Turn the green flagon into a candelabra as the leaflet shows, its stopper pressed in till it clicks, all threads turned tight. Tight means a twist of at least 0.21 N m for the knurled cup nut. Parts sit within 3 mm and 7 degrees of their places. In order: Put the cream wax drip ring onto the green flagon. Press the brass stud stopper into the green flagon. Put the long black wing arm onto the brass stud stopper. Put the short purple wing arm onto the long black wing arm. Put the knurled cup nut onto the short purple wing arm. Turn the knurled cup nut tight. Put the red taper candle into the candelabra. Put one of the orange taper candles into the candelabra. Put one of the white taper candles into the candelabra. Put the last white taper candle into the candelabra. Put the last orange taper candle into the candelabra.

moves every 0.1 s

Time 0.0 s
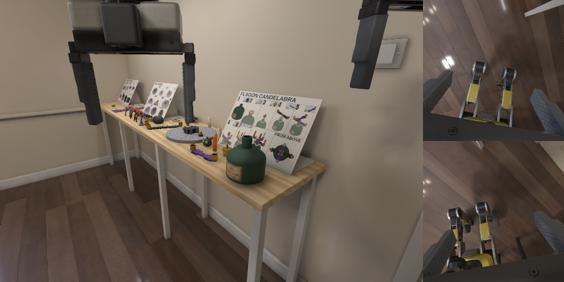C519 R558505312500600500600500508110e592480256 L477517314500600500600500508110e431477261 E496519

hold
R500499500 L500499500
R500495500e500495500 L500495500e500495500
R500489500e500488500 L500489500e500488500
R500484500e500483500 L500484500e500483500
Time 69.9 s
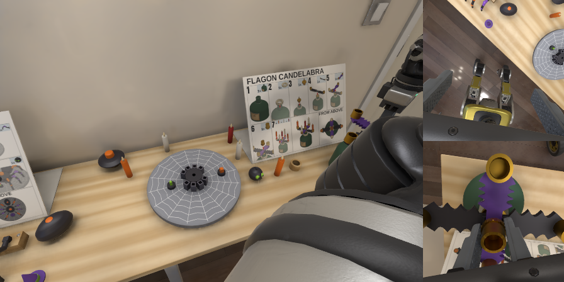C541 R621589365500600500417500445030e606539295 L423508276500600500567500575110e426469206 E452541

R499501501500552500500e500503501
R499501501500553500500
R499501501500553500500e499505500
R499501501500552500500
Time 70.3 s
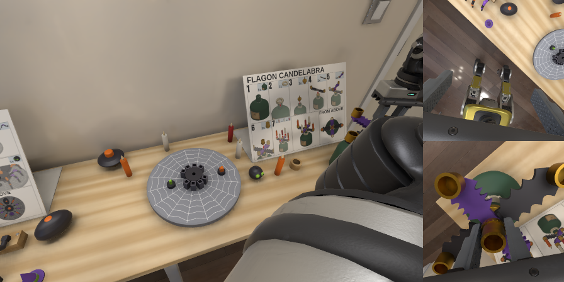C541 R621588365500600500402500520030e606539295 L423508276500600500566500575110e426469206 E452541

R499501501500552500500
R499501501500553500500e499505500
R499501501500553500500
R500501501500553500500
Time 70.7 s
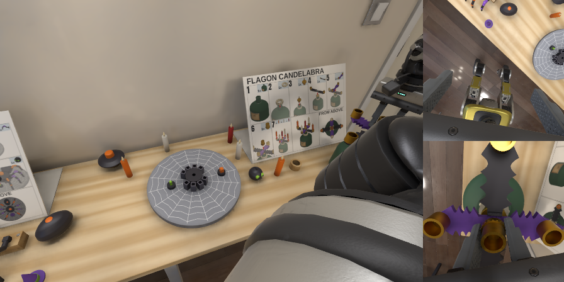C541 R621588365500600500445500583030e605541295 L422508276500600500566500575110e426469206 E452541

R500501501500552500500e499505501
R499501501500552500500
R499501501500552500500
R499501501500552500500e499505502
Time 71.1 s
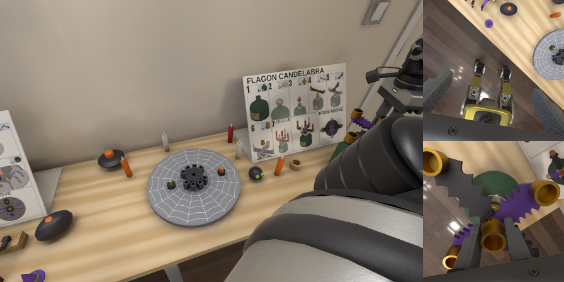C541 R621588365500600500520500598030e605542295 L422508276500600500566500575110e426469206 E452541

R500501501500552500500
R500501501500552500500e498507501
R499501501500552500500
R499501501500552500500
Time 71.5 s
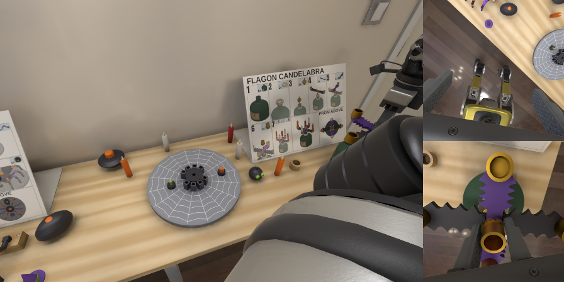C541 R621588365500600500583500555030e605545295 L423508276500600500566500575110e426469206 E452541

R499501501500549500500e498507501
R499501501500531500500
hold
hold
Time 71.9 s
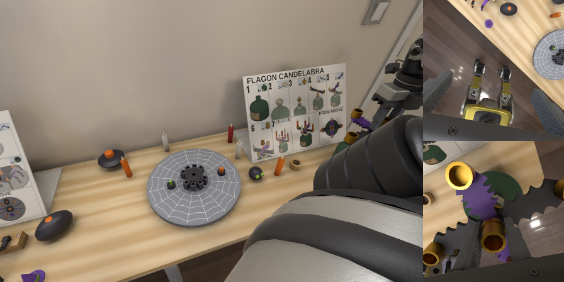C541 R621588365500600500599500511030e604546296 L422508276500600500566500575110e426469206 E452541

hold
R499501501500500500510
hold
hold
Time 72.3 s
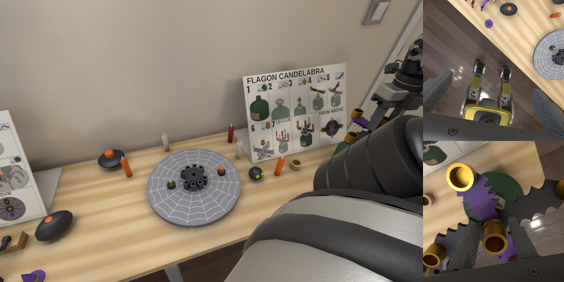C541 R620589365500600500599500511040e604546296 L422508276500600500566500575110e426469206 E452541

hold
R501500500500487500500
R501500500500466500500
R500500500500451500500e501496498
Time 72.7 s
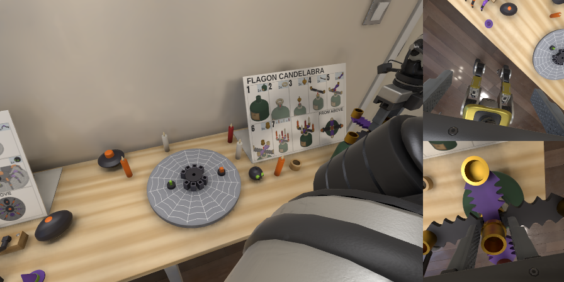C541 R621589365500600500590500543040e605545296 L422508276500600500566500575110e426469206 E452541

R500500499500446500500
R500500500500446501500
R500500500500446500500e501496499
R500500500500446500500
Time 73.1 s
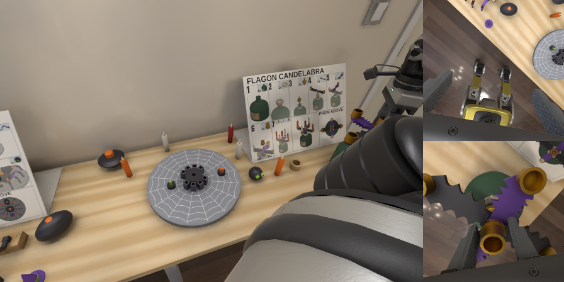C541 R620589365500600500529500596040e605543295 L422508276500600500566500575110e426469206 E452541

R500500500500446500500e501496500
R500500500501445500500
R500500500501445500500e501498499
R500500500500446500500
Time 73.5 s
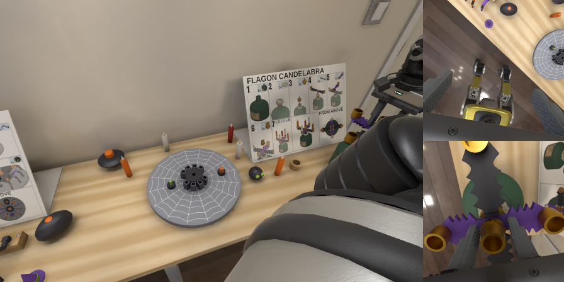C541 R621589365500600500450500586040e606541295 L423508276500600500566500575110e426469206 E452541

R500500500500446500500e500498500
R500500500500446500500
R500500500500446500500
R500500500500445500500e500499499
